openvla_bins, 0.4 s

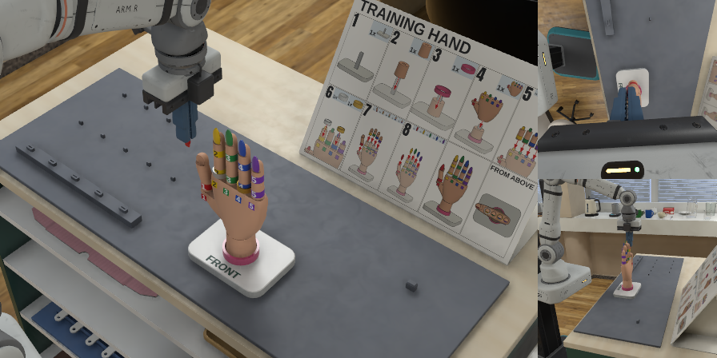R -120 -70 1243, -2 73 68, 64 -51 57, 2. Camera 1906, 0 -73 -68

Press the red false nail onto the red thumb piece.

139 131 124 128 128 128 0
